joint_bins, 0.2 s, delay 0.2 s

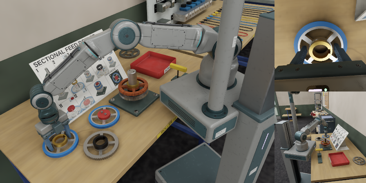R joints -69 70 15 54 -16 59 64, 226 662 15, -1 0 -100, 33 -94 0, 74. Torso joints 564. Base. Camera -475 663 682, 71 -37 -59, -51 -86 -7

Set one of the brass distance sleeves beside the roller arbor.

136 102 129 161 130 121 127 171 128 128 128 128
